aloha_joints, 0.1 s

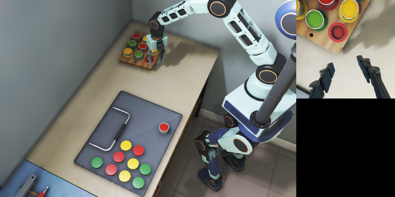R joints -24 44 -2 89 2 47 34, 544 207 877, 1 0 -100, -24 -97 0, 62. Torso joints 358. Base. Camera -281 912 2072, 45 -35 -82, -62 -79 0
[-0.415, 0.762, -0.043, 1.557, 0.035, 0.818, 0.600, 0.45, 0.358, 0.000, 0.000, 0.000]

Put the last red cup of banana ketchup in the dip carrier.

[-0.499, 0.702, -0.041, 1.676, 0.038, 0.767, 0.680, 0.45, 0.358, 0.000, 0.000, 0.000]
